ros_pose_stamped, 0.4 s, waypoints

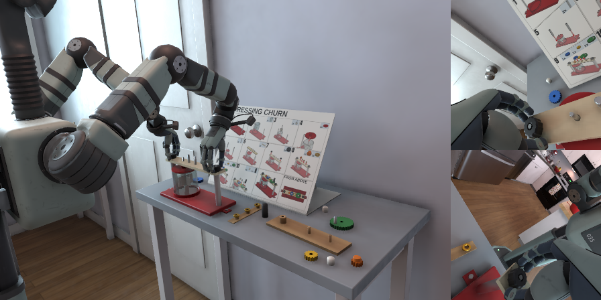R 471 -151 136, 0 1 -100, -98 -17 0, 34, tips 12 16 104, 20 63 105, 5 63 105, -8 33 56. L 475 70 135, 1 0 -100, -87 -50 -1, 35, tips 13 -16 104, 20 -63 105, 5 -63 105, -8 -33 56. Base. Camera -184 -902 469, 66 70 -27, 72 -69 -7
right_pose: {position: {x: 0.4715, y: -0.1507, z: 0.1364}, orientation: {x: -0.766, y: 0.643, z: 0.003, w: 0.002}}
right_gripper: {position: 0.0343}
right_thumb: {thumb_x: 0.0125, thumb_y: 0.0157, thumb_z: 0.1042}
right_index: {index_x: 0.0197, index_y: 0.0626, index_z: 0.1051}
right_middle: {middle_x: 0.0050, middle_y: 0.0626, middle_z: 0.1051}
right_ring: {ring_x: -0.0081, ring_y: 0.0334, ring_z: 0.0556}
left_pose: {position: {x: 0.4750, y: 0.0697, z: 0.1353}, orientation: {x: -0.865, y: 0.501, z: -0.006, w: 0.003}}
left_gripper: {position: 0.0349}
left_thumb: {thumb_x: 0.0130, thumb_y: -0.0155, thumb_z: 0.1044}
left_index: {index_x: 0.0202, index_y: -0.0627, index_z: 0.1053}
left_middle: {middle_x: 0.0050, middle_y: -0.0633, middle_z: 0.1054}
left_ring: {ring_x: -0.0082, ring_y: -0.0334, ring_z: 0.0556}
base: {forward: 0.0000, left: 0.0000, turn_left: 0.000}

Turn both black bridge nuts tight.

right_pose: {position: {x: 0.4728, y: -0.1511, z: 0.1368}, orientation: {x: -0.763, y: 0.646, z: 0.003, w: 0.002}}
right_gripper: {position: 0.0263}
right_thumb: {thumb_x: 0.0125, thumb_y: 0.0197, thumb_z: 0.1042}
right_index: {index_x: 0.0197, index_y: 0.0585, index_z: 0.1051}
right_middle: {middle_x: 0.0050, middle_y: 0.0576, middle_z: 0.1051}
right_ring: {ring_x: -0.0081, ring_y: 0.0334, ring_z: 0.0539}
left_pose: {position: {x: 0.4749, y: 0.0697, z: 0.1355}, orientation: {x: -0.864, y: 0.504, z: -0.005, w: 0.002}}
left_gripper: {position: 0.0251}
left_thumb: {thumb_x: 0.0130, thumb_y: -0.0205, thumb_z: 0.1044}
left_index: {index_x: 0.0202, index_y: -0.0575, index_z: 0.1054}
left_middle: {middle_x: 0.0050, middle_y: -0.0577, middle_z: 0.1054}
left_ring: {ring_x: -0.0082, ring_y: -0.0335, ring_z: 0.0549}
base: {forward: 0.0004, left: -0.0003, turn_left: 0.000}
